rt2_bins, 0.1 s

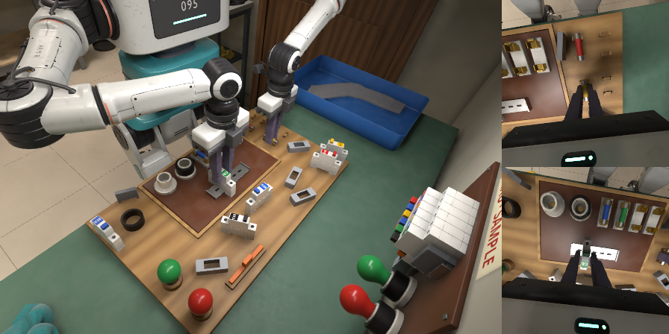R 419 -134 80, 0 0 -100, -10 100 0, 26. L 378 105 32, 0 0 -100, -10 99 0, 12. Base. Camera 765 -440 613, -43 52 -74, 71 70 8

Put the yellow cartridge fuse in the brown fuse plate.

0 128 128 133 128 128 128 192 128 128 134 128 128 128 254 128 128 128
